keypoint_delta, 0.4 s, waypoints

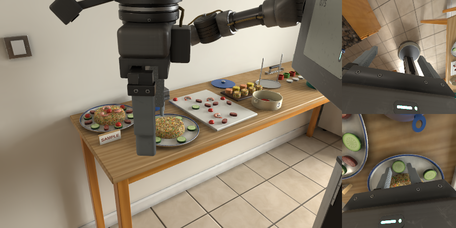R -62 567 1076, 0 100 1, 85 0 53, 43. L -23 163 301, 0 100 0, 5 0 100, 110. Camera 604, 0 46 89, 100 -1 0

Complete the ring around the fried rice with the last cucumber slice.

R556465536502499488499500508 L501500500
